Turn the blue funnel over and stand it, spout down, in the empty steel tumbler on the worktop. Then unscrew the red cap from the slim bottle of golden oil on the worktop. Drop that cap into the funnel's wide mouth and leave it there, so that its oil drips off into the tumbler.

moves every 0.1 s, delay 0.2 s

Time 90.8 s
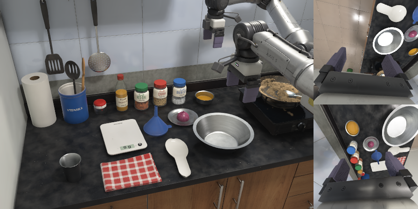C533 R564623566500600500528500404094e631582612 L569619450500600500472500596094e608586380

hold
B502500497
B508500488
B517500475
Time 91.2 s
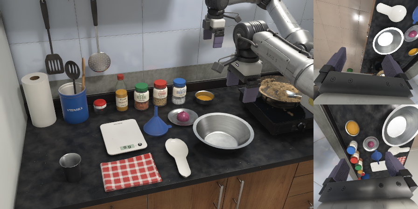C533 R564623566500600500528500404094e631582612 L569619450500600500472500596094e608585380

B527500462
B535501451
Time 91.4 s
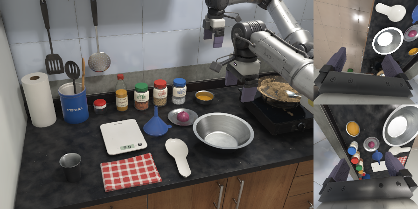C533 R564623569500600500525500403094e632582613 L566619453500600500475500597094e602585381

B542503441
B548505433
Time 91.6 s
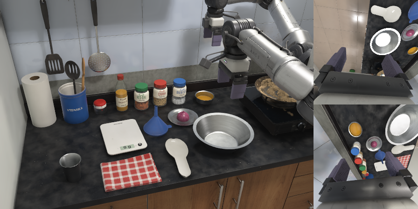C533 R564623573500600500520500402094e634582613 L560619457500600500479500598094e596585383

B552508426
B555511422
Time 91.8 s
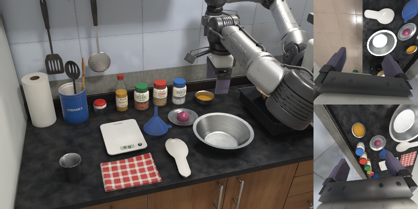C533 R564623579500600500512500401094e637582614 L550619464500600500488500599094e581585387

B557514419
B556518420
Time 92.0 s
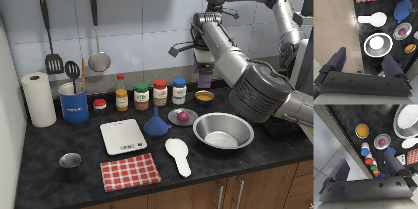C533 R565623586500600500501500400094e642582613 L539619473500600500499500600094e562586393

B553521422
B548522426
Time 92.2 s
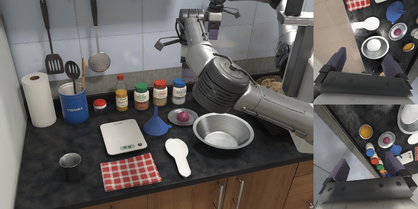C533 R568623593499600500486500401094e649582607 L526619485500600500514500599094e532586405

B542522432
B536521440
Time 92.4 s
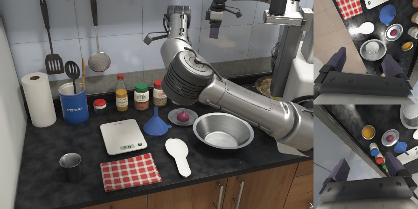C533 R571623595499600500478500402094e651582605 L519619492500600500522500598094e523585409

B529519450
B522516461
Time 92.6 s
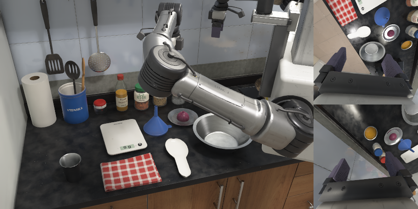C533 R575623598499600500469500405094e656582599 L513619499500600500531500595094e509586417

B514511473
B507506486
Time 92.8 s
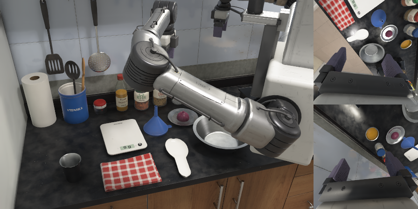C533 R578623598499600500461500408094e660582592 L509619505500600500539500592094e495586426

hold
hold
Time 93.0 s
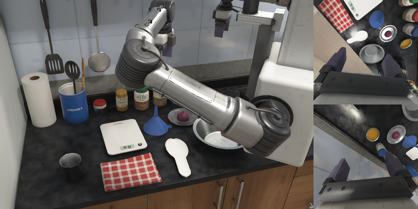C533 R579623598500600500459500409094e661582590 L508619507500600500541500591094e493586428

hold
hold
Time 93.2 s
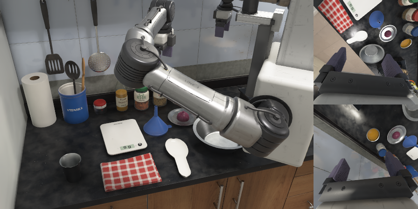C533 R580623598500600500459500409094e661582590 L508619507500600500541500591094e492586428

hold
hold
R500502501
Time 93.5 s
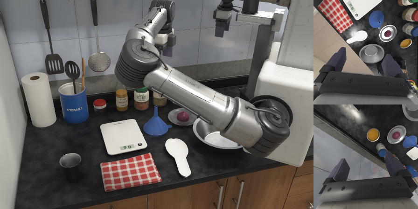C533 R580623598500600500459500409094e661582590 L508619507500600500541500591094e492586428

R501505502499500501500
R501510503498500502500
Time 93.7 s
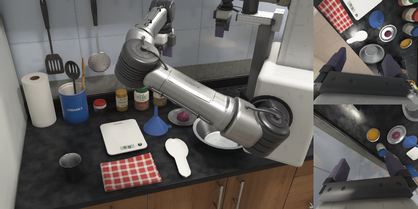C533 R580623598500600500459500409094e661582590 L508619507500600500541500591094e492586428

R501516504497500502500e505519507
R501522505497499503500e504526510
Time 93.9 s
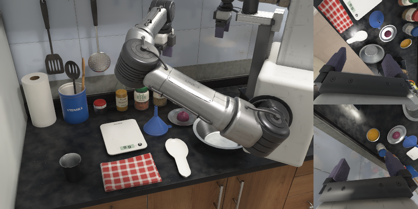C533 R580625599498600499459498409094e662584591 L508619507500600500541500591094e492586428

R499527504496498503500e504533512
R496532502495497504500e502537513
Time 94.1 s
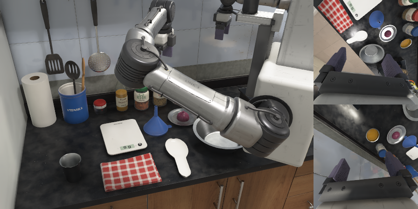C533 R580628600498600497459496409094e662586591 L508619507500600500541500591094e492586428

R492537499494496504500e498542514
R486540496495495505500e493546515
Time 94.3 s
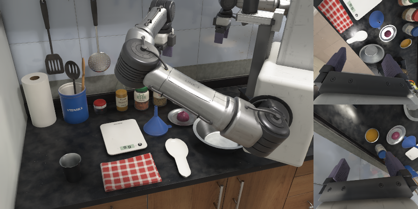C533 R580634601495600493461492408094e663593594 L508619507500600500541500591094e492585428

R480542491495493505500e489549515
R474543485495491505500e481549516
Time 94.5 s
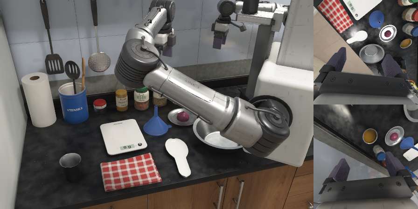C533 R578642600492599489464487408094e663601597 L508619507500600500541500591094e492586428

R468542479495489505500e473551515
R461539472496487505500e466549514
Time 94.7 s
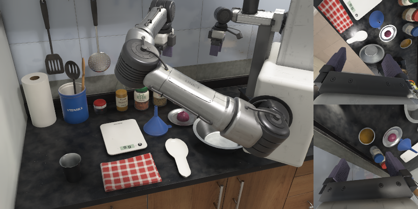C533 R573650598489598485469482406094e660611600 L508619507500600500541500591094e492586428

R457536466497485505500e459544512
R453531460499483506500e452540509
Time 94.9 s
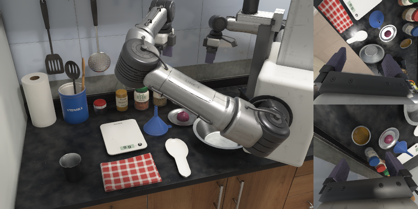C533 R566659593488597480478478405094e655622603 L508619507500600500541500591094e492585428

R452526455500482506500e449535507
R453520451501481506500e446527504
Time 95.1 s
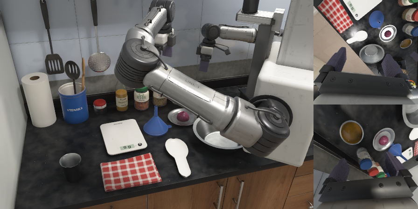C533 R557666585486596477490476404094e647631605 L508619507500600500541500591094e492585428

R455515449503480506500e442520501
R459510448504480506500e442514498
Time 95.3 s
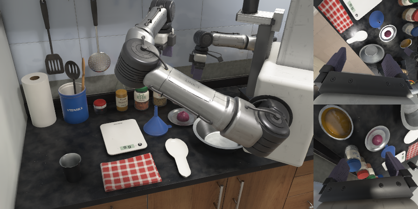C533 R548672575486596475504475403094e636639606 L508619507500600500541500591094e492585428

R463507449505481506500e444507496
R468504451506482506500e447502494
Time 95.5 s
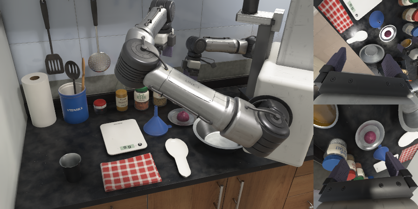C533 R539674564485596476519478404094e623644606 L508619507500600500541500591094e492585428

R473502455506483506500e451498492
R478500459506484505500e456496491
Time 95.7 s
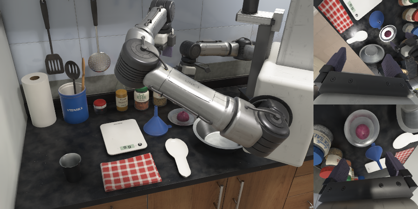C533 R532676553484596477533483407094e611645605 L508619507500600500541500591094e492585428

R482500465506486505500e463495491
R486500471506488504500e468494491
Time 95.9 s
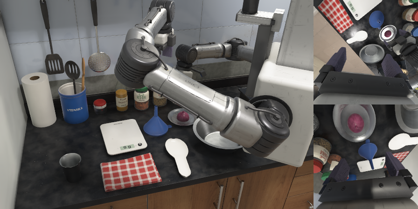C533 R526676544483596479544489411094e601645603 L508619507500600500541500591094e492586428

R490500477505491503500e475493493
R494499483504493502500e482493495
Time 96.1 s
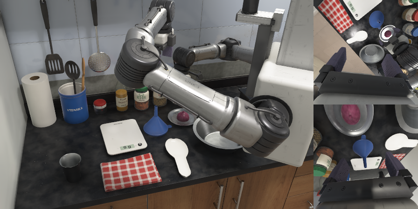C533 R523676537482597482553494416094e593644601 L508619507500600500541500591094e492585428

R497499490502496502500
R498500496
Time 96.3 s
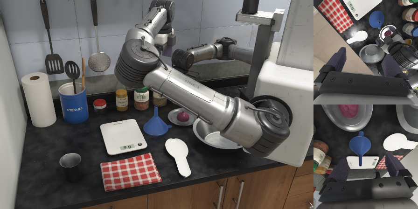C533 R521676532481597484558498419094e587643599 L508619507500600500541500591094e492586428

R500501499
hold
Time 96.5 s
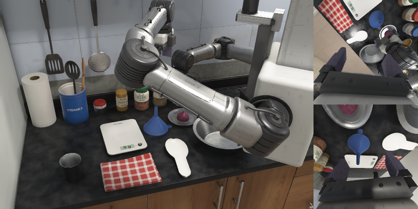C533 R521676531480597485560500420094e585642598 L508619507500600500541500591094e492585428

hold
R494500500500499500497
R486501499
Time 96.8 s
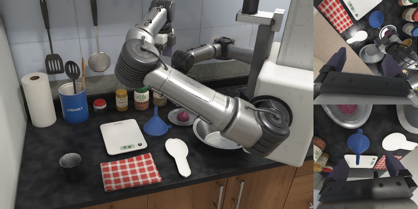C533 R521676531480597485560500420094e585642598 L508619507500600500541500591094e492586428

R473503498
R464505498
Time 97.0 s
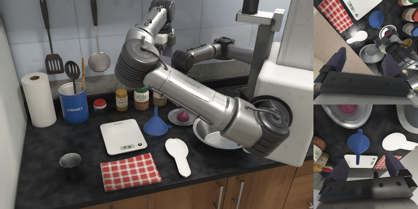C533 R520676531480597485561500421094e584642598 L508619507500600500541500591094e492586428

R463510498500500499497
R470515499
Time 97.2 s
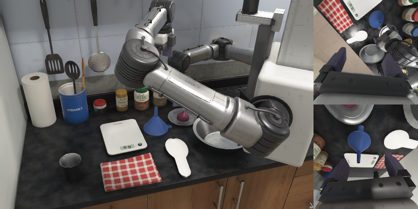C533 R515676530480597485561500421091e581642596 L508619507500600500541500591094e492586428

R482522499500500500497
R492526500
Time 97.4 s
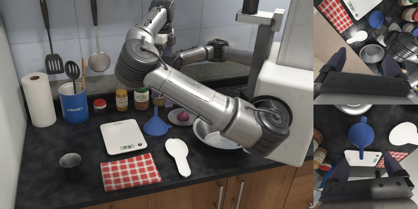C533 R507678529481597485561500421088e575643592 L508619507500600500541500591094e492586428

R497528500500500501497
R499526500
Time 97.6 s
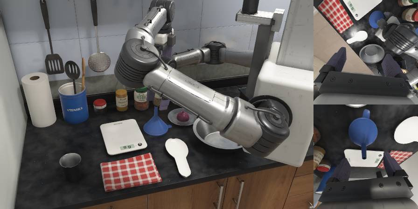C533 R503682529481597485561499421085e573645590 L508619507500600500541500591094e492585428

R500519500500500500497
R501512500
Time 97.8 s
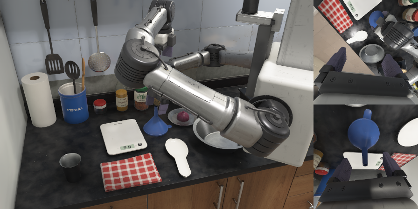C533 R502690529481597485561500421082e573650589 L508619507500600500541500591094e492586428

R500505500500500500497
R500502500
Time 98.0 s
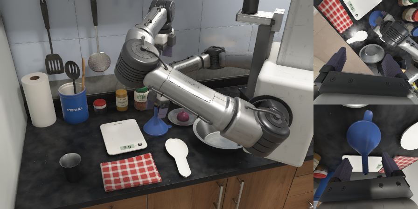C533 R502693529481597485561500421079e574651589 L508619507500600500541500591094e492585428

R500500500500500500497
hold
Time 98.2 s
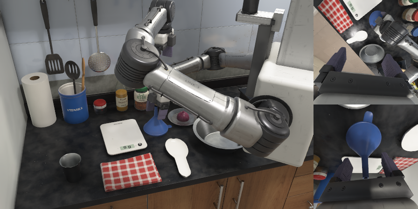C533 R502694529481597485561500421076e574651589 L508619507500600500541500591094e492586428

R500500501500500500497
hold
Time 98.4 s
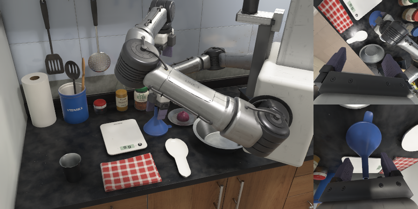C533 R502694529481597484561500421073e574651589 L508619507500600500541500591094e492586428

R500500500500500500497
hold
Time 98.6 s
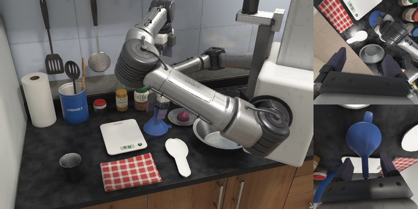C533 R502694529481597485561500421070e574651589 L508619507500600500541500591094e492586428

R500500500500500500497
R500500500
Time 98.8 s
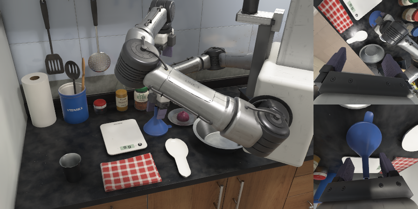C533 R502694529481597484561500421067e574651589 L508619507500600500541500591094e492586428

R500500500500500500497
hold
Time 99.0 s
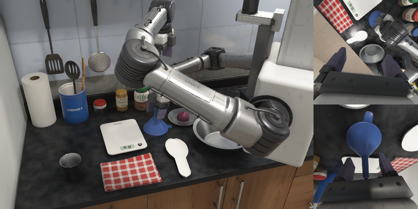C533 R502694529481597484561500421064e574651589 L508619507500600500541500591094e492586428

R500500500500500500497
hold
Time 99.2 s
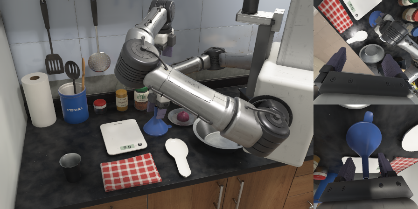C533 R502694529481597484561500421061e574651589 L508619507500600500541500591094e492586428

R500500500500500500497
hold
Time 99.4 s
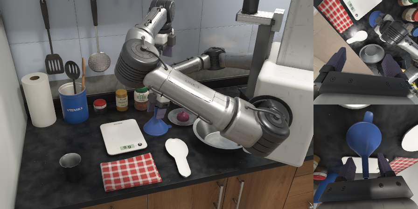C533 R502694529481597484561500421058e574651589 L508619507500600500541500591094e492586428

R500500500500500500497
hold
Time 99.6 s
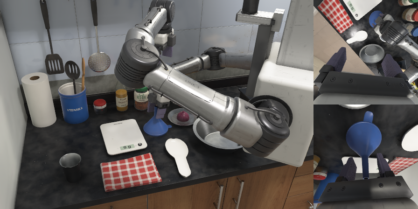C533 R502694529481597484561500421055e574651589 L508619507500600500541500591094e492586428

R500500500500500500497
hold
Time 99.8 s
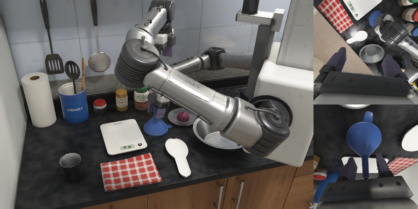C533 R502694529481597484561500421052e574651589 L508619507500600500541500591094e492586428

R500500500500500500497
hold
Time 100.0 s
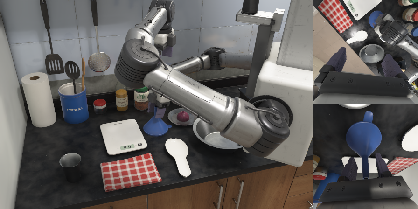C533 R502694529481597484561500421049e574651589 L508619507500600500541500591094e492586428

R500500500500500500497
hold
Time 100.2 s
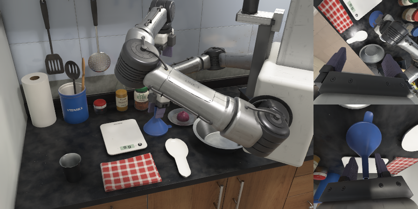C533 R502694529481597484561500421046e574651589 L508619507500600500541500591094e492586428

R500500500500500500497
hold
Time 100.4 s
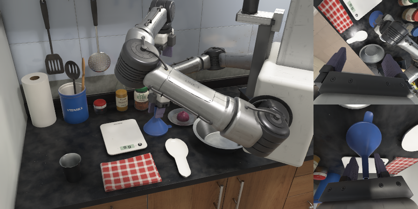C533 R502694529481597484561500421043e574651589 L508619507500600500541500591094e492586428

R500500500500500500497
hold
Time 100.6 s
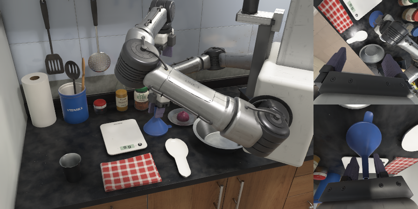C533 R502694529481597484561500421040e574651589 L508619507500600500541500591094e492586428

R500500500500500500497
hold
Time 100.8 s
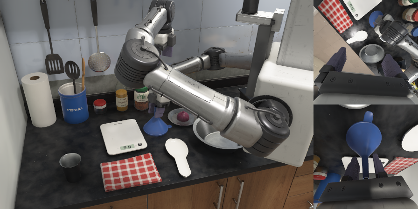C533 R502694529481597484561500421037e574651589 L508619507500600500541500591094e492586428

R500500500500500500497
hold
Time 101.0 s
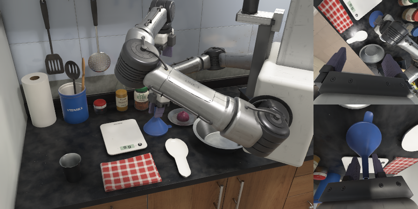C533 R502694529481597484561500421034e574651589 L508619507500600500541500591094e492586428

R500500500500500500497
hold
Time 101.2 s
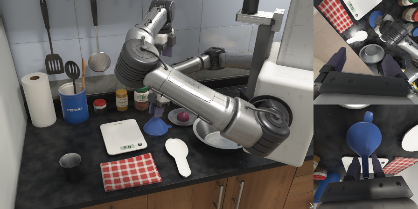C533 R502694529481597484561500421031e574651589 L508619507500600500541500591094e492586428

R500500500500500500497
hold
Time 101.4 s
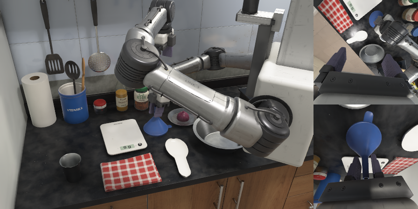C533 R502694529481597484561500421028e574651589 L508619507500600500541500591094e492586428

R500500500500500500497
hold
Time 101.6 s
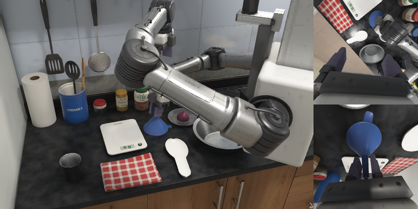C533 R502694529481597484561500421025e574651589 L508619507500600500541500591094e492586428

R500500500500500500497
hold
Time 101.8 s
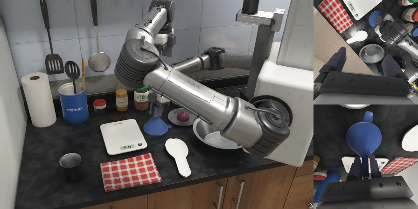C533 R502694529481597484561500421022e574651589 L508619507500600500541500591094e492586428

R500500500500500500497
hold
